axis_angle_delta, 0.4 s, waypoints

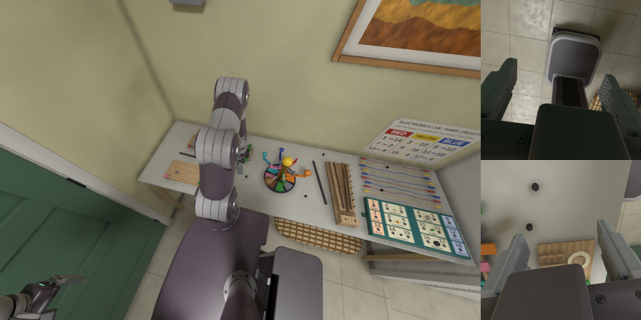R 70 -489 166, -8 16 -98, -20 97 17, 78. L 423 159 313, 0 0 -100, 0 -100 0, 94. Base. Head -75 58. Camera -41 -69 922, 14 -51 -85, -97 -26 0

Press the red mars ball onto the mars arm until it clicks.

right position: 10.6 1.6 -2.5; rotation: 0.08 -0.19 0.98 43.3
left position: 0.0 0.0 0.0
base: 0.0 0.0 0.0
